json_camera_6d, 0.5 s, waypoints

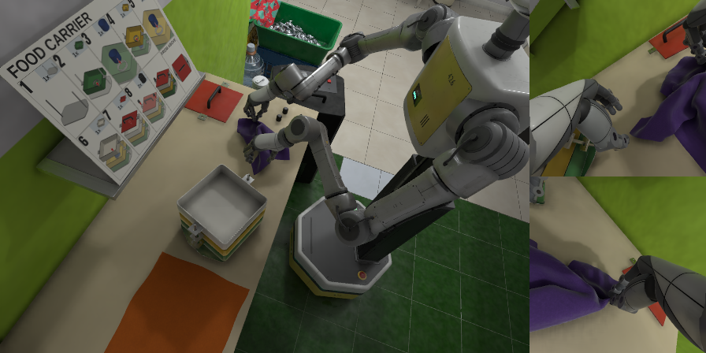R -38 -249 1297, -16 54 83, -98 3 -20, 0, tips 18 46 134, 27 56 136, 6 63 133, -11 53 131. L -15 -71 1130, -16 54 82, 98 19 7, 49, tips 13 -18 134, 25 -84 135, 7 -84 135, -12 -84 131. Base. Camera 1817, 14 -54 -83
{"right": {"position": [-0.038, -0.249, 1.297], "rotation": [0.131, 0.840, -0.526, -0.979, 0.026, -0.202], "gripper": 0.000, "thumb": [0.018, 0.046, 0.134], "index": [0.027, 0.056, 0.136], "middle": [0.006, 0.063, 0.133], "ring": [-0.011, 0.053, 0.131]}, "left": {"position": [-0.015, -0.071, 1.130], "rotation": [0.113, -0.819, 0.562, 0.980, 0.185, 0.073], "gripper": 0.049, "thumb": [0.013, -0.018, 0.134], "index": [0.025, -0.084, 0.135], "middle": [0.007, -0.084, 0.135], "ring": [-0.012, -0.084, 0.131]}, "base": [0.000, 0.000, 0.000]}

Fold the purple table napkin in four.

{"right": {"position": [-0.038, -0.250, 1.298], "rotation": [0.131, 0.840, -0.526, -0.979, 0.026, -0.202], "gripper": 0.000, "thumb": [0.020, 0.062, 0.127], "index": [0.022, 0.042, 0.131], "middle": [0.006, 0.063, 0.133], "ring": [-0.011, 0.053, 0.131]}, "left": {"position": [-0.019, -0.056, 1.168], "rotation": [0.279, -0.787, 0.550, 0.950, 0.311, -0.037], "gripper": 0.049, "thumb": [0.013, -0.018, 0.134], "index": [0.025, -0.084, 0.135], "middle": [0.007, -0.084, 0.135], "ring": [-0.012, -0.084, 0.131]}, "base": [0.000, 0.000, 0.000]}
